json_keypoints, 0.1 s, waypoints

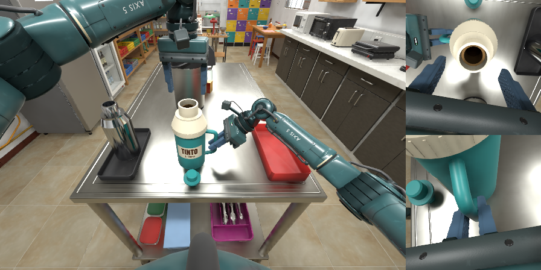R 540 -34 977, 2 71 -70, 100 -2 0, 14. L 540 44 1190, 0 -1 -100, 16 99 -1, 80. Base. Head 0 40. Camera 114 0 1382, 76 0 -65, 0 -100 0
{"right": {"points": [538.2, -119.4, 1061.1, 523.2, -33.4, 977.0, 556.9, -34.2, 977.0]}, "left": {"points": [540.2, 44.4, 1310.3, 548.3, 93.1, 1190.0, 532.4, -5.7, 1190.6]}, "base": [0.0, 0.0, 0.000], "head": [0.000, 0.701]}

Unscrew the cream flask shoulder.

{"right": {"points": [538.3, -119.9, 1060.6, 527.5, -33.5, 976.9, 554.2, -34.3, 976.9]}, "left": {"points": [539.4, 44.3, 1297.4, 553.5, 91.8, 1177.2, 527.2, -4.7, 1177.6]}, "base": [0.7, -0.7, 0.000], "head": [-0.001, 0.699]}
